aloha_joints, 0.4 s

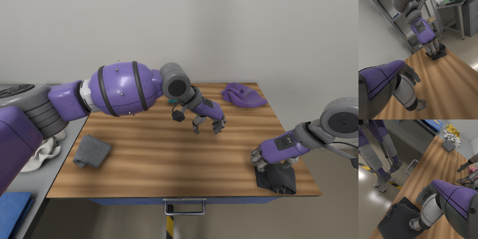R joints 95 83 -87 125 91 -63 -48, 338 -288 873, -1 -31 -95, 5 95 -31, 47, tips 15 16 125, 21 78 125, 4 78 125, -12 78 122. L joints 99 22 -84 99 81 -55 -11, 449 -94 907, 0 -1 -100, -10 99 -1, 48, tips 15 -15 124, 21 -79 126, 4 -79 125, -13 -79 122. Torso joints 425. Base. Head 0 50. Camera 166 0 1302, 64 0 -77, 0 -100 0
[1.729, 0.388, -1.462, 1.720, 1.411, -0.961, -0.193, 0.50, 0.015, -0.015, 0.124, 0.021, -0.079, 0.126, 0.004, -0.079, 0.125, -0.013, -0.079, 0.122, 1.661, 1.450, -1.524, 2.182, 1.595, -1.101, -0.846, 0.49, 0.015, 0.016, 0.125, 0.021, 0.078, 0.125, 0.004, 0.078, 0.125, -0.012, 0.078, 0.122, 0.425, 0.000, 0.000, 0.000, -0.001, 0.871]

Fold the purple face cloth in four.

[1.729, 0.388, -1.462, 1.720, 1.411, -0.961, -0.192, 0.50, 0.015, -0.015, 0.124, 0.021, -0.078, 0.126, 0.004, -0.078, 0.125, -0.013, -0.079, 0.122, 1.677, 1.532, -1.472, 2.164, 1.751, -1.024, -0.850, 0.49, 0.015, 0.016, 0.125, 0.021, 0.078, 0.125, 0.004, 0.078, 0.125, -0.012, 0.077, 0.121, 0.424, 0.000, 0.000, 0.000, -0.002, 0.868]
